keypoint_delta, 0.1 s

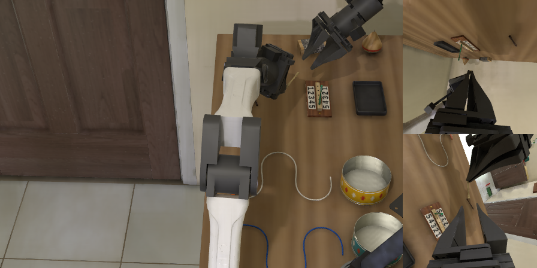R 207 958 1148, -77 58 -26, -64 -74 22, 28. L 138 986 1086, 58 54 61, -73 1 69, 4. Camera 1098, -3 72 70, 100 4 0

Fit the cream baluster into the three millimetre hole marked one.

R500501499500499500500499500 L500500500503500497497500503
